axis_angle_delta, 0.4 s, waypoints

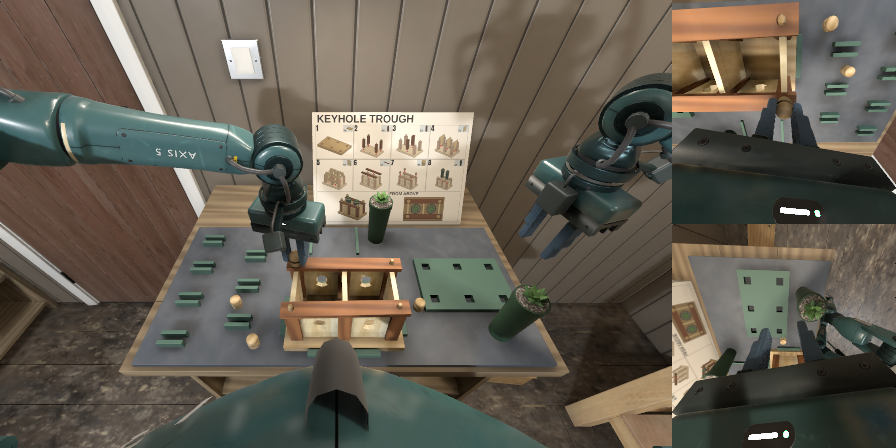R 399 -325 230, 0 0 -100, -97 -26 0, 37. L 421 76 164, 0 -1 -100, 25 97 -1, 21. Base. Head 0 45. Camera 111 0 556, 71 0 -71, 0 -100 0

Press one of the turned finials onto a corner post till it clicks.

right position: 0.0 0.0 0.0
left position: 0.0 0.0 -0.5; gripper: 0.0
base: 0.0 0.0 0.0
